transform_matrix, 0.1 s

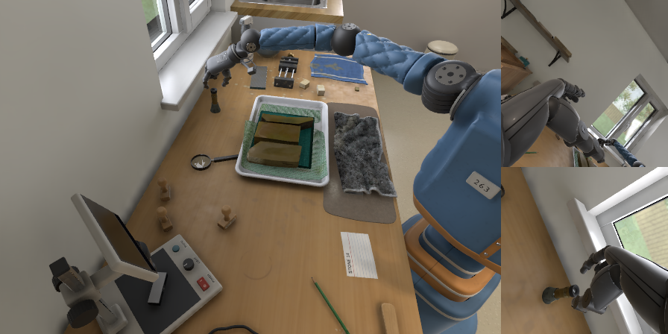R 405 -885 135, -6 -38 -92, 91 -39 10, 30, tips 16 14 124, 26 78 125, 6 43 75, -13 40 67. L 404 173 385, -30 -95 9, -92 26 -28, 96, tips 17 13 122, 29 -106 123, 6 -107 125, -18 -107 121. Camera 878 -19 705, -42 -55 -72, -81 58 2
right matrix: 0.402 0.913 -0.061 0.405 0.837 -0.394 -0.380 -0.885 -0.371 0.102 -0.923 0.135; gripper: 0.030; thumb: 0.016 0.014 0.124; index: 0.026 0.078 0.125; middle: 0.006 0.043 0.075; ring: -0.013 0.040 0.067
left matrix: -0.240 -0.924 -0.297 0.404 0.166 0.263 -0.951 0.173 0.957 -0.277 0.090 0.385; gripper: 0.096; thumb: 0.017 0.013 0.122; index: 0.029 -0.106 0.123; middle: 0.006 -0.107 0.125; ring: -0.018 -0.107 0.121

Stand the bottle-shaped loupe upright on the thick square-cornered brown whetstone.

right matrix: 0.399 0.915 -0.059 0.404 0.839 -0.390 -0.380 -0.888 -0.371 0.102 -0.923 0.135; index: 0.027 0.078 0.125; middle: 0.006 0.043 0.074; ring: -0.013 0.040 0.066
left matrix: -0.242 -0.923 -0.297 0.403 0.167 0.262 -0.950 0.173 0.956 -0.280 0.090 0.386
